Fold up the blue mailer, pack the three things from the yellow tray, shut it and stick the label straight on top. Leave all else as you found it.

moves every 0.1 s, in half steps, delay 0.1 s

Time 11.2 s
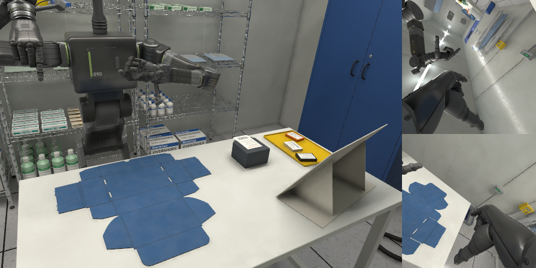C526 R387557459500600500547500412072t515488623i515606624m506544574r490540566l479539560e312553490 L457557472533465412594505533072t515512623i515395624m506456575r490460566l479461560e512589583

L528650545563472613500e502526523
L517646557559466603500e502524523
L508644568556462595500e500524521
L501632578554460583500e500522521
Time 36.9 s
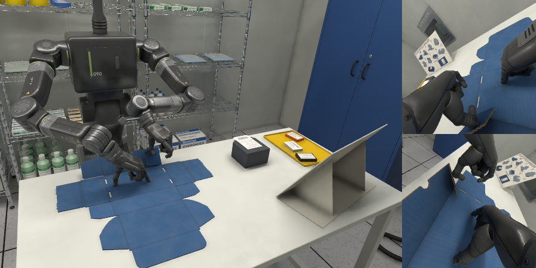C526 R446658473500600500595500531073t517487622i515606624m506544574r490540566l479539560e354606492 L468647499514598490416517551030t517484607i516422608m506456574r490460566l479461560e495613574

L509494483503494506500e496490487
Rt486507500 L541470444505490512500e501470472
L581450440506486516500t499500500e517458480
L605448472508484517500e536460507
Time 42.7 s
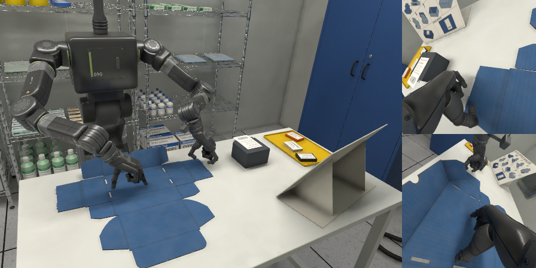C526 R446656466499600500596501528069t514489623i515602625m506544574r490540566l479539560e355604491 L509658512483598504404483523030t516484607i516422608m506456574r490460566l479461560e508611595

R499524501i500504499 L499514499501500501500
R499524501 L499520496
R496528501500502500500 L497520494
R496530501i501504498 L489514491
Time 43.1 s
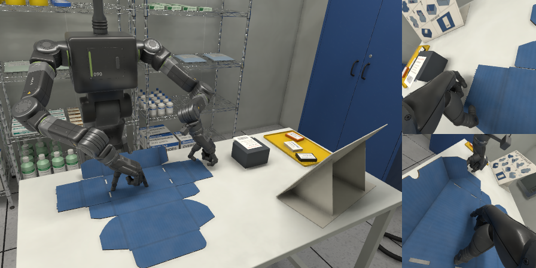C526 R446658466501600500596499528071t515487623i515603625m506544574r490540566l479539560e356606492 L509661512482598504404482523030t516484607i516422608m506456574r490460566l479461560e507612594

Ri500505498 L482506489e496500487
Rt500502501 L474504486
Ri500505499 L474504486
Rt501504501 L478504488
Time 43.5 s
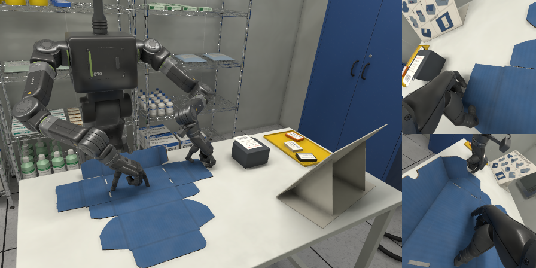C526 R447658466501600500596499527075t514485622i515606623m506544574r490540566l479539560e356606492 L506661511483599504404483522031t516484607i516421607m506456574r490460566l479461560e506612592

L481502488
Rt501505502i501503499 L486498488i501505501
L486492488
Rt502506502 L486484488i501508500
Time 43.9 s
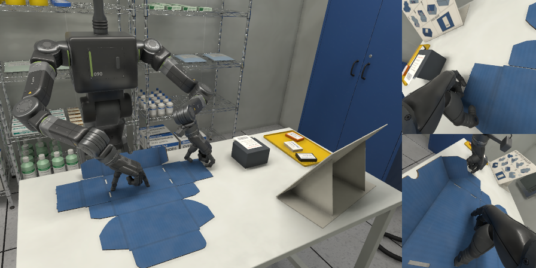C526 R446659466501600499596499527075t514485622i514606623m506544574r490540566l479539560e356606492 L505661511484599504404483521033t516484607i515417608m506456574r490460566l479461560e505612591

Rt502507502i502502499 L484476488
L481468485i502511498
Rt501508502 L475464482i502513497
Ri501500500 L468464480i503514497
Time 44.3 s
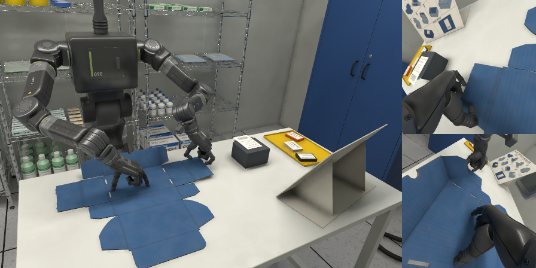C526 R446659466501600499596499527075t515485622i515607623m506544574r490540566l479539560e356606492 L505657510483599505404483521034t516484607i515415609m506456574r490460566l479461560e506611590

Ri501497501 L477464486i500502499
Rt501509502i500494502 L477466486i499496501
Rt501508502i500491503 L480468483i499495501
Rt500507501i500489504 L514466474500498500500
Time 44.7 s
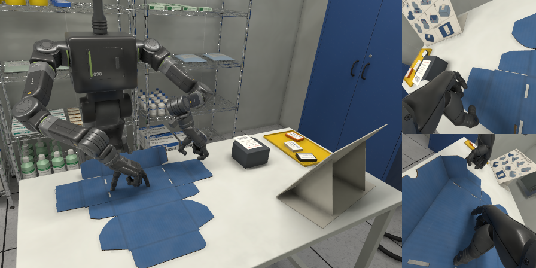C526 R446659466500600499596500527075t515486622i516609622m506544574r490540566l479539560e356606492 L498650507483598504404482523029t516484607i516425607m506456574r490460566l479461560e505610586

Rt500506501i500487504 L554462459500496500500i500498500
Ri500485504 L562476422500494500500
Ri500484504 L539498391500494500500e459464407
Ri501485504 L503530384500492500500e438474397
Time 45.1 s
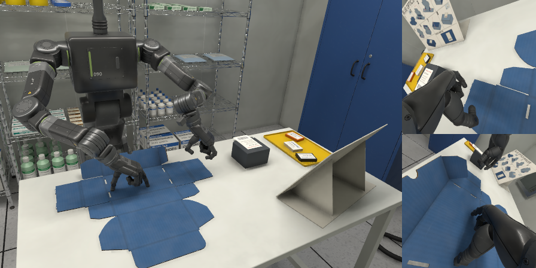C526 R446659466501600499596500527075t515485622i515607623m506544574r490540566l479539560e356606492 L506644499482598504404482521030t516484607i516422608m506456574r490460566l479461560e503606579

L482552397
L468566426500494497500
L467562449
L476540473499496499500
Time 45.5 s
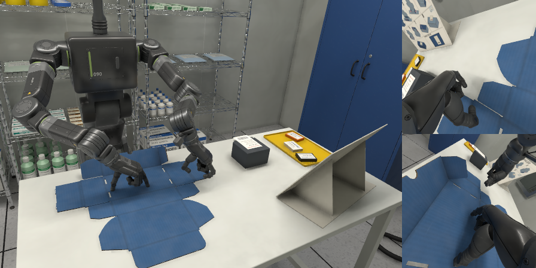C526 R447658466501600500596499527075t516484621i516606624m506544574r490540566l479539560e356606492 L504653479482598504403481517030t516484607i516422608m506456574r490460566l479461560e491602561

hold
Rt499508502
hold
hold
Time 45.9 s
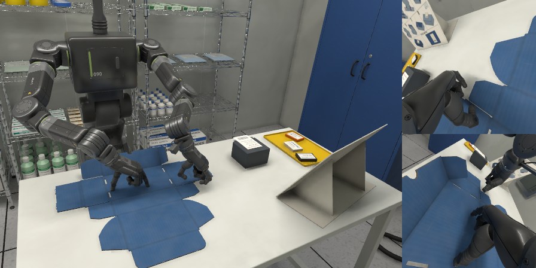C526 R447658466501600500596499527075t515484621i516605624m506544574r490540566l479539560e356606492 L501658476482598503403482515030t516484607i516422608m506456574r490460566l479461560e486603558

hold
L500500500
hold
L500500503
Rt499508502
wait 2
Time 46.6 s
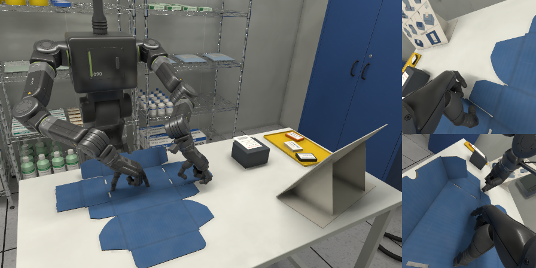C526 R447658466501600500596499527075t515484621i515605624m506544574r490540566l479539560e356606492 L501658476482598503403482515030t516484607i516422608m506456574r490460566l479461560e486603558

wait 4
Rt498508502
Ri500486503
hold
hold
L504494504
R493528501 L526470528500502500500
R494528500 L549446560499506499500
R497528500 L553446597499508499500
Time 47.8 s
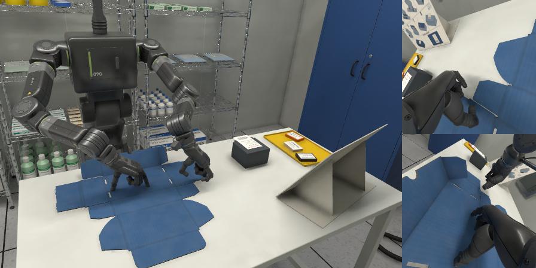C526 R447658466501600500596499527075t515484622i515605623m506544574r490540566l479539560e356606492 L502656478482598503403482515030t516484607i516422608m506456574r490460566l479461560e488603560

L541466622500508500500e586514619
R497528500 L522494628501508501500e572516624
L510514621501506501500
L494542586501506501500
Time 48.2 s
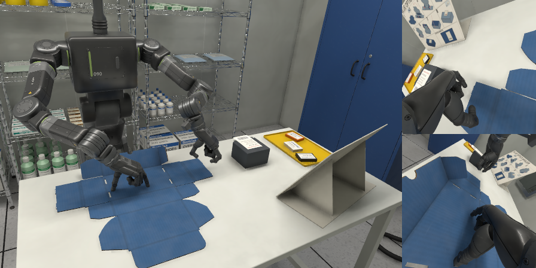C526 R447658466502600500596498527075t515484622i516604624m506544574r490540566l479539560e357606493 L511649502484599503404484521030t516484607i516422608m506456574r490460566l479461560e504606581

Ri500487503 L486560550501504501500
L486556518501504501500
L491538502
L496524496
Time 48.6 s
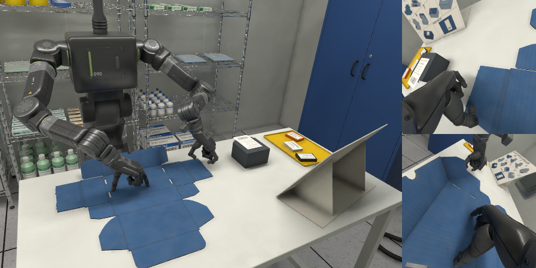C526 R447658466502600500596498527075t515484622i516604624m506544574r490540566l479539560e357606493 L509658512483599504404483524030t516484607i516422608m506456574r490460566l479461560e507610594

R496528501 L495522494
Ri499487503 L488514492
Rt497508501 L479506486
L472502485
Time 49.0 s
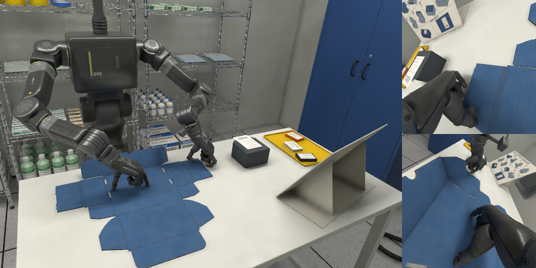C526 R447658466502600500596498527075t515484622i516604624m506544574r490540566l479539560e357606493 L507661511483599504404483524030t516484607i516422607m506456574r490460566l479461560e506612594

L474502483
Rt497508502 L477502486
Li501505500
Rt499507501 L488498490i501507500
